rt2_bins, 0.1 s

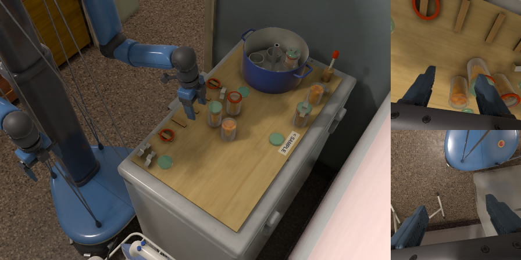R 174 -215 953, 0 0 -100, 0 100 0, 94. L 446 234 987, 18 3 -98, -13 99 1, 65. Base. Camera 922 -406 2000, -34 46 -82, 81 59 -1

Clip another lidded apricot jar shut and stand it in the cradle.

0 128 128 128 128 128 128 0 120 113 124 128 123 124 78 128 128 128
